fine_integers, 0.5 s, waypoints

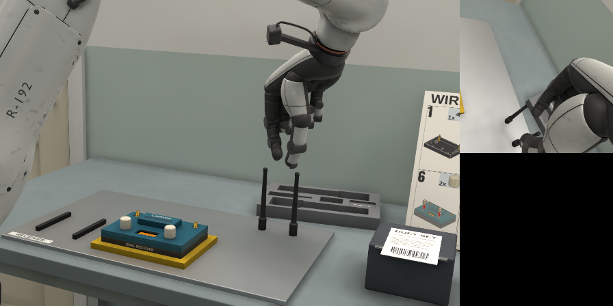R 653 -218 166, -2 1 -100, 81 58 -1, 17, tips 22 39 175, 22 93 177, 9 62 104, -14 58 92, -31 56 83. Base. Camera -298 -369 396, 94 25 -24, 26 -96 4
65349,-21845,16599,-14257,-27796,25,1729,2173,3895,17510,2209,9343,17672,893,6166,10352,-1412,5755,9204,-3054,5568,8300,0,0,0

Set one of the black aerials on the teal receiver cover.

68119,-25022,12165,-14346,-27847,3,2204,2121,3553,17661,2146,9664,17816,881,6214,10501,-1418,5792,9371,-3022,5485,8467,-12,-39,0
